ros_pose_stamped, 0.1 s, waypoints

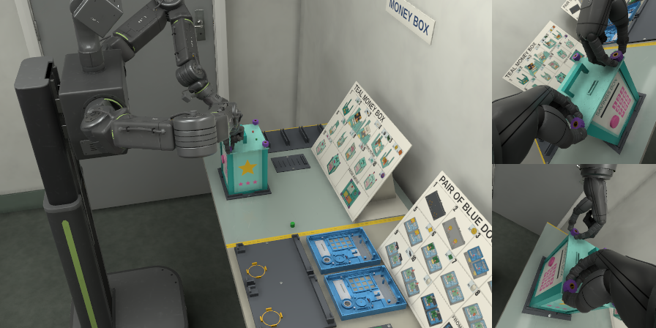R 414 -75 186, -1 -2 -100, 35 94 -2, 14, tips 13 27 104, 20 54 105, 5 53 105, -8 34 54, -18 33 49. L 412 65 187, -1 1 -100, -92 40 1, 13, tips 14 -26 104, 20 -51 106, 5 -53 105, -8 -34 54, -18 -33 49. Base. Camera 198 -1426 1092, 16 80 -58, 98 -21 -2
right_pose: {position: {x: 0.4141, y: -0.0750, z: 0.1855}, orientation: {x: -0.177, y: -0.984, z: 0.010, w: 0.001}}
right_gripper: {position: 0.0137}
right_thumb: {thumb_x: 0.0125, thumb_y: 0.0274, thumb_z: 0.1039}
right_index: {index_x: 0.0204, index_y: 0.0543, index_z: 0.1053}
right_middle: {middle_x: 0.0048, middle_y: 0.0532, middle_z: 0.1048}
right_ring: {ring_x: -0.0081, ring_y: 0.0338, ring_z: 0.0540}
right_little: {little_x: -0.0178, little_y: 0.0327, little_z: 0.0487}
left_pose: {position: {x: 0.4119, y: 0.0649, z: 0.1871}, orientation: {x: 0.549, y: -0.836, z: -0.006, w: 0.001}}
left_gripper: {position: 0.0132}
left_thumb: {thumb_x: 0.0139, thumb_y: -0.0264, thumb_z: 0.1043}
left_index: {index_x: 0.0200, index_y: -0.0515, index_z: 0.1058}
left_middle: {middle_x: 0.0050, middle_y: -0.0530, middle_z: 0.1051}
left_ring: {ring_x: -0.0085, ring_y: -0.0338, ring_z: 0.0541}
left_little: {little_x: -0.0178, little_y: -0.0332, little_z: 0.0486}
base: {forward: 0.0000, left: 0.0000, turn_left: 0.000}

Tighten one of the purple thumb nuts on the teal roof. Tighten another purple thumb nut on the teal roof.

right_pose: {position: {x: 0.4146, y: -0.0737, z: 0.1867}, orientation: {x: -0.404, y: -0.915, z: 0.005, w: 0.000}}
right_gripper: {position: 0.0000}
right_thumb: {thumb_x: 0.0139, thumb_y: 0.0391, thumb_z: 0.0996}
right_index: {index_x: 0.0193, index_y: 0.0474, index_z: 0.1031}
right_middle: {middle_x: 0.0049, middle_y: 0.0471, middle_z: 0.1024}
right_ring: {ring_x: -0.0081, ring_y: 0.0338, ring_z: 0.0527}
right_little: {little_x: -0.0168, little_y: 0.0327, little_z: 0.0468}
left_pose: {position: {x: 0.4134, y: 0.0653, z: 0.1874}, orientation: {x: 0.324, y: -0.946, z: -0.004, w: 0.004}}
left_gripper: {position: 0.0006}
left_thumb: {thumb_x: 0.0142, thumb_y: -0.0405, thumb_z: 0.1000}
left_index: {index_x: 0.0186, index_y: -0.0427, index_z: 0.1029}
left_middle: {middle_x: 0.0050, middle_y: -0.0450, middle_z: 0.1021}
left_ring: {ring_x: -0.0085, ring_y: -0.0338, ring_z: 0.0524}
left_little: {little_x: -0.0176, little_y: -0.0332, little_z: 0.0484}
